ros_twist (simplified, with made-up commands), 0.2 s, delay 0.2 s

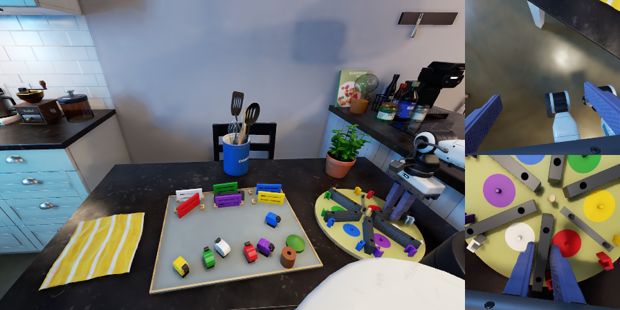R 110 -739 44, 0 0 -100, 76 -64 0, 24. L 396 194 200, 0 0 -100, 0 -100 0, 128. Base. Head -42 31. Camera 137 -60 526, 64 -57 -51, -67 -74 0

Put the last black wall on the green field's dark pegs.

right_twist: {linear: {x: 0.001, y: 0.001, z: 0.064}, angular: {x: 0.00, y: 0.00, z: 0.00}}
right_gripper: {position: 0.024}
left_twist: {linear: {x: 0.000, y: 0.000, z: 0.000}, angular: {x: 0.00, y: 0.00, z: 0.00}}
left_gripper: {position: 0.128}
cmd_vel: {linear: {x: 0.000, y: 0.000}, angular: {z: 0.00}}
head: {pan: 0.00, tilt: 0.00}
